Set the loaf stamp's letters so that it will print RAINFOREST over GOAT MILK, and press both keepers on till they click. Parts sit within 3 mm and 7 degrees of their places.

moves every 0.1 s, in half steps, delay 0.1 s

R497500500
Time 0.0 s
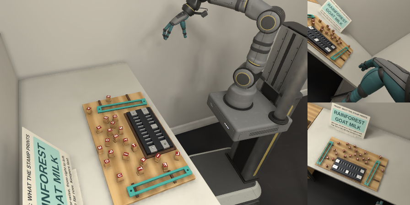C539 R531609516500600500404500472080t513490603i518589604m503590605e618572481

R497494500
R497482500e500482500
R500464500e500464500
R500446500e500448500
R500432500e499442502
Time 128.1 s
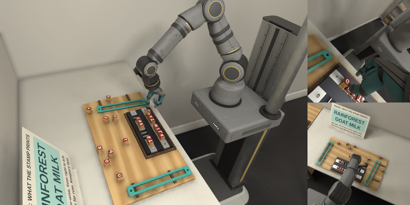C539 R506659449469594487586534539015t513520604i513559606m506536563e555562474

hold
hold
R490516502497500503500
R483532504496500505500
R480542504
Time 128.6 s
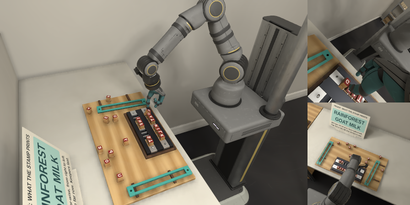C539 R506660449468594486586535538015t513520604i513559606m506536563e554563475

R483540501
R489530498
R491518498
hold
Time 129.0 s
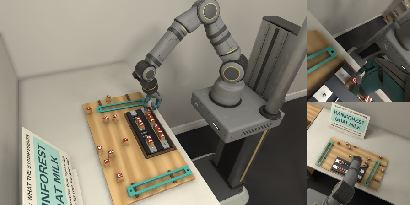C539 R503666449467593485585536538015t513520604i513559606m506536563e550566475

hold
hold
R500500500t500503500i499497500
Rt500505500i499494500
Ri500494500
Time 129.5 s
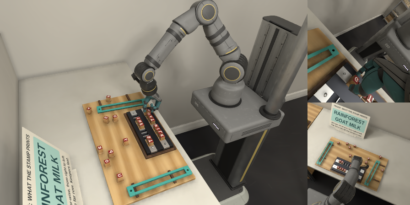C539 R503667449467593485585536538014t513521604i513558606m506536563e550566475

Rt500504500i501493500
Rt500504500
Rt500502500i500498499
Rt500504499i500494498m500500499
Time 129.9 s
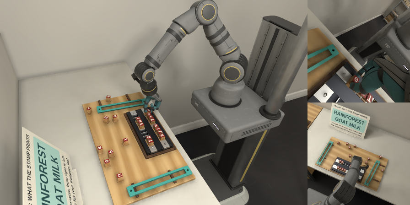C539 R503667449467593485585536538007t513525605i513553606m506536563e550566475

Rt501509497i502489496m500500497
Rt501513495i502486495
Rm500500497
Rt501513496m500500497
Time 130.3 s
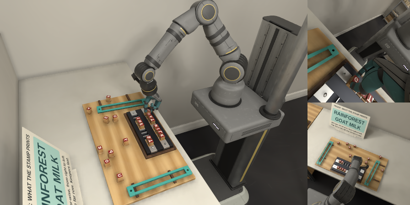C539 R503667449467593485585536538005t513526604i513551605m506536560e550566475

hold
Rm500500497
R499494502
R497486500
